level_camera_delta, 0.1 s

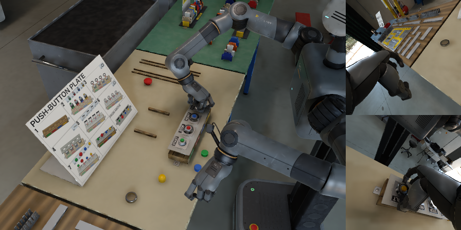R 111 926 975, 0 100 0, 82 -1 -58, 19, tips 16 22 108, 26 70 109, 6 45 63, -14 43 57. L 90 841 514, 0 100 -1, 69 0 72, 29, tips 17 -15 108, 27 -77 109, 6 -44 75, -13 -40 67. Base. Camera 991, 0 71 71, 100 0 0

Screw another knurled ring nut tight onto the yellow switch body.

R500500501499557501485t502509497i499491497m500500500r500499500 L501500500500500500499t500500500i500500500m500500500r500500500 B500500500
